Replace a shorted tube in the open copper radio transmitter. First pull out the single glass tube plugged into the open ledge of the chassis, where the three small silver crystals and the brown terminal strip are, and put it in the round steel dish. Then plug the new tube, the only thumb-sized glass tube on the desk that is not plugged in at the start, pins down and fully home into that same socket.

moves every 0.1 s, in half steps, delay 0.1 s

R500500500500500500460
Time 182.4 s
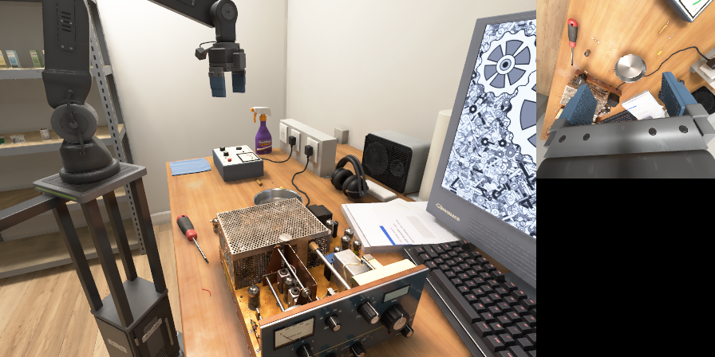C524 R472523445500600500540500591094

R502504488500498500460
R505510469500496500460
R512516444500494500500
R518522420500490500500
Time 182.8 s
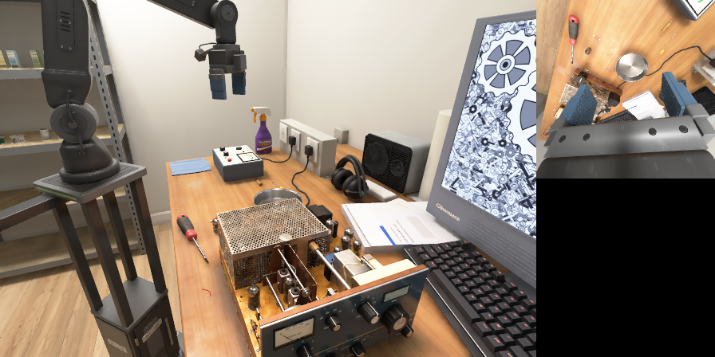C524 R473525440500600500539500592094

R522528404500486500500
R520530396500484500500
R522530393498482500460
R522530393498480500460
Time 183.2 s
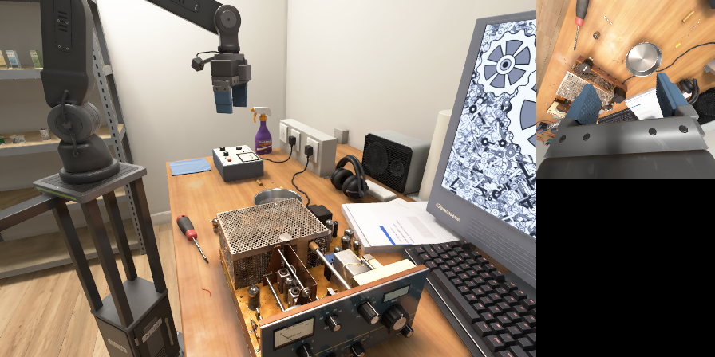C524 R477530420500600501529499596076

R522530395498478498462
R522530395500476498500
R522530393500476500500
R522530393498476500500
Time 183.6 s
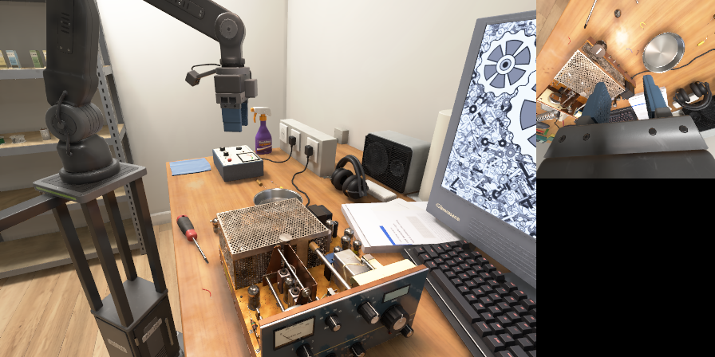C524 R482537397500600501513499599043

R524530393498474498500
R524530393498474498500
R522530393498476500500
R522530395498476500500
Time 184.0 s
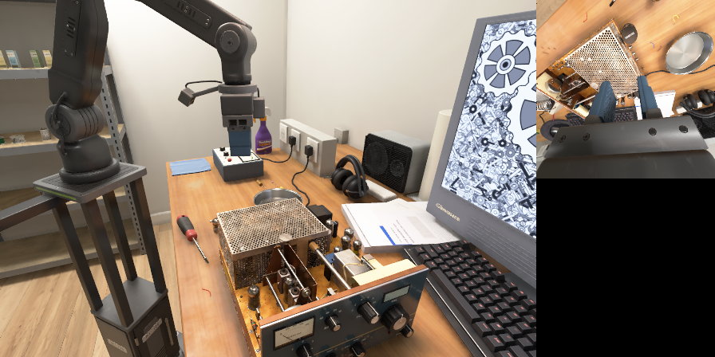C524 R486543375500600500494500600034

R524530395500478500500
R524532395500478500500
R523538397500480500500
R521546400498480498500
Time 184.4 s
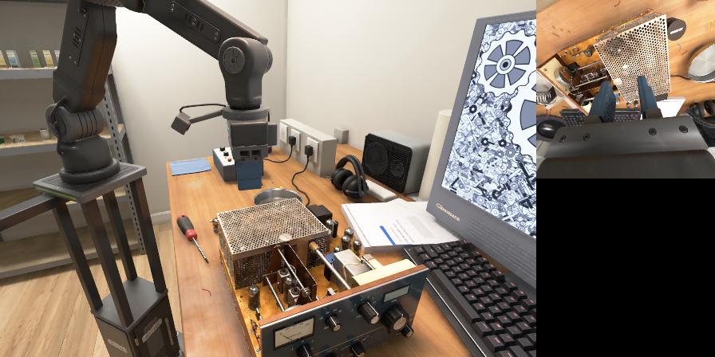C524 R491550352500600501478499597034

R520554410498482498500
R518564422498486500500
R512562446500490500500
R508552472500494498500
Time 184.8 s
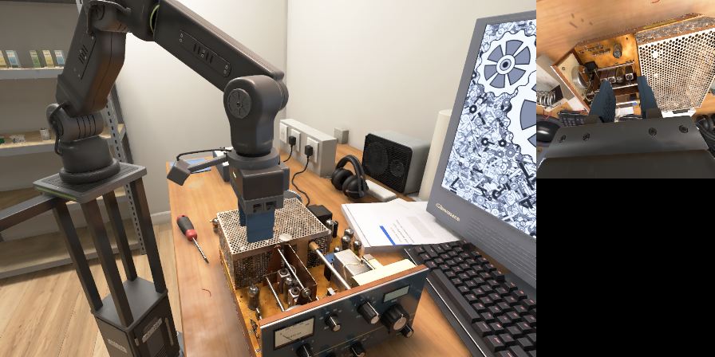C524 R494562334499600500466499594034

R505532491498496498500
R502514498
R500504500500500500500
hold
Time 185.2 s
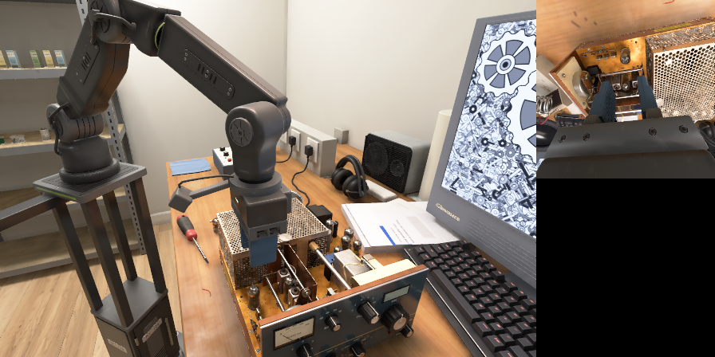C524 R495568332500600500464500593034

hold
R500510500
R498526500
R498550502
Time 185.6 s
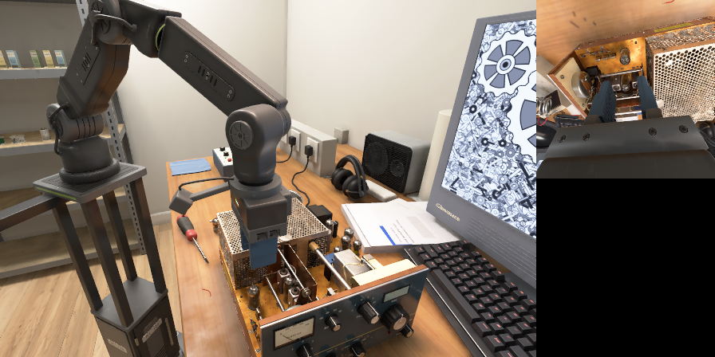C524 R495570332500600500464500593034

R500570502
R500572500
R500560500
R500544500
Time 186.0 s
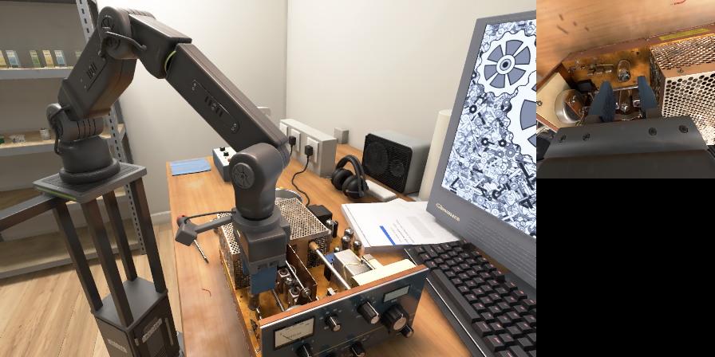C524 R495583332500600500464500593034

R500532500
R500518500
hold
hold
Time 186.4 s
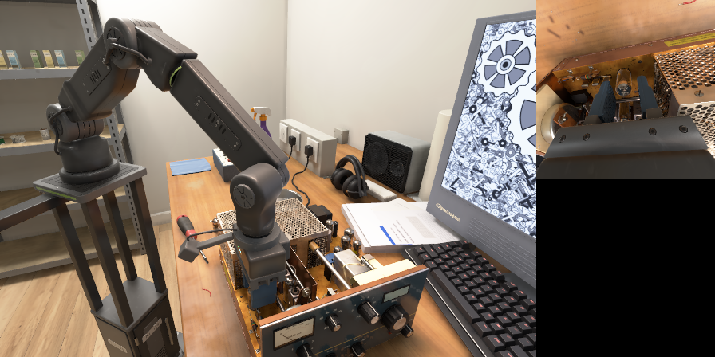C524 R495589332500600500464500593034

R500500500500500500466
hold
hold
hold
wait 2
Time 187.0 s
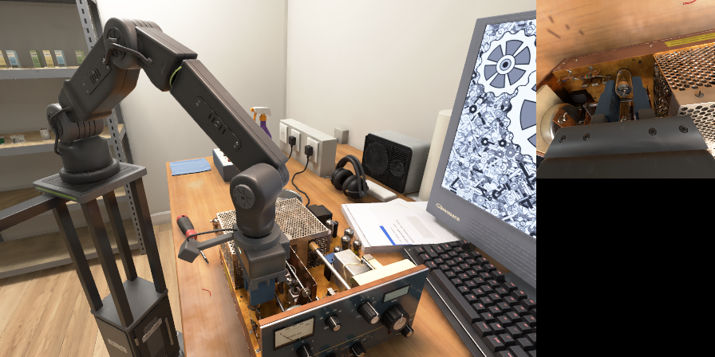C524 R495589332500600500464500593020

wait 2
R500492500
R500484500
R500472500
R500468500
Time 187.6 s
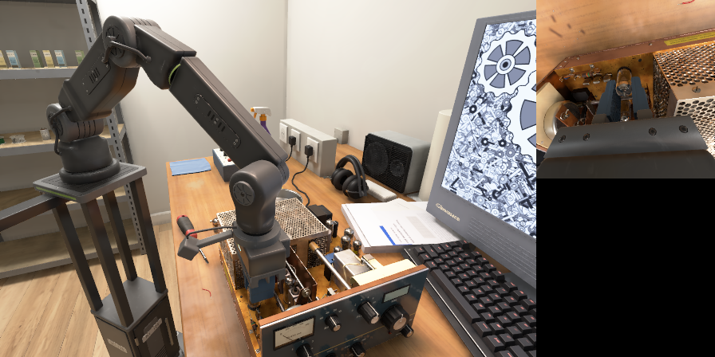C524 R495587332500600500464500593019

R500452500
R500430502
R502410514
R505406534
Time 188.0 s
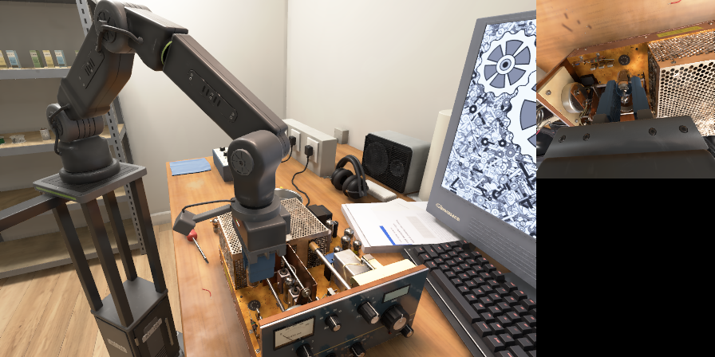C524 R495575332500600500464500593019

R508424564
R510452590
R512476605
R515490611
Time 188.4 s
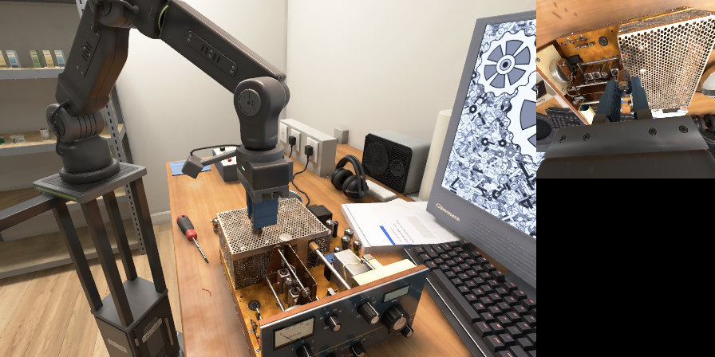C524 R497561347500600500464500593019

R515496613
R513500613
R513500611
R513500611
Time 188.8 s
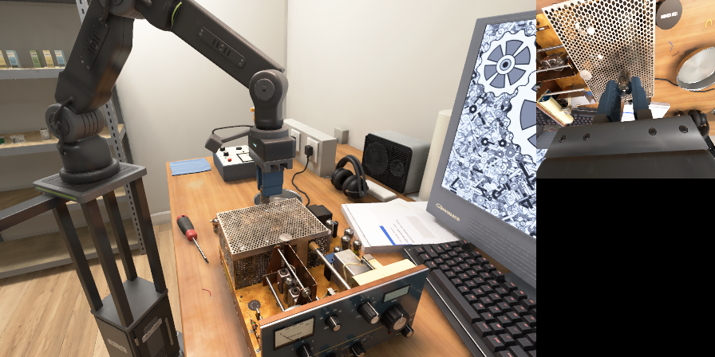C524 R500560371500600500464500593019

R513500611
R513500611
R515500611
R515502611
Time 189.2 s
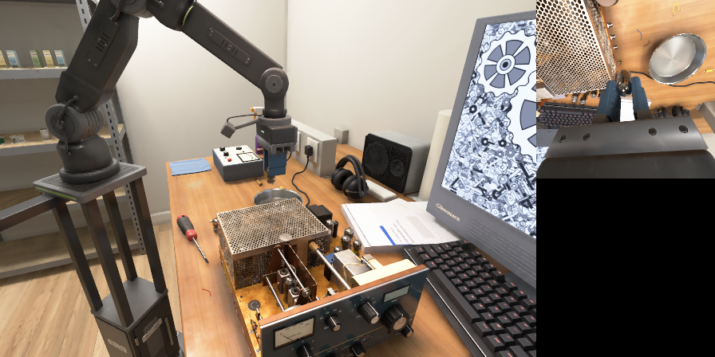C524 R503560395500600500464500593019

R513514609
R513526607
R513550595
R510570579
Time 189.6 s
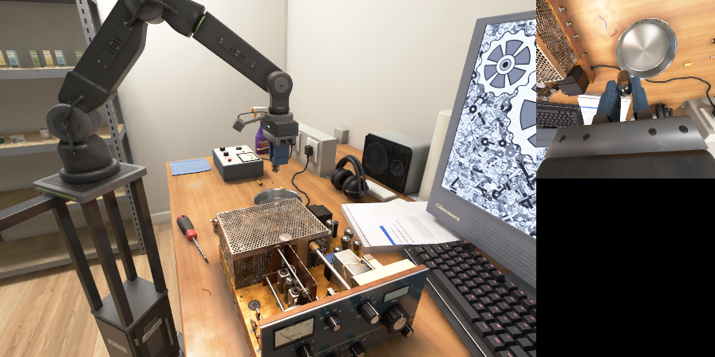C524 R506564418500600500464500593019

R507586556
R503590534
R502576516
R501552506
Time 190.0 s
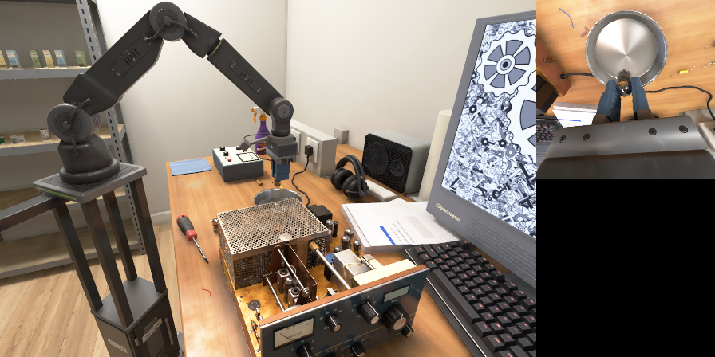C524 R507582429500600500464500593019

R500526502
hold
hold
hold
R500516498
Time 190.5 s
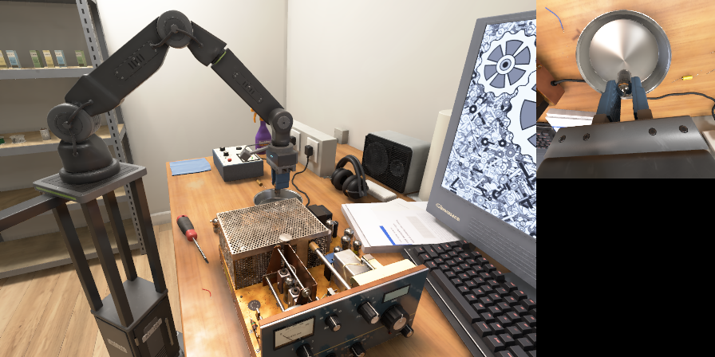C524 R507587430500600500464500593019

R500536498
R500544500
R500540500
R500530500
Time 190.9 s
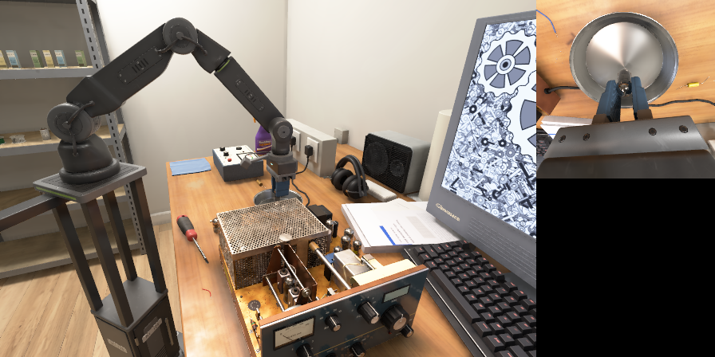C524 R507594429500600500464500593019

R500518500
R500508500
hold
hold
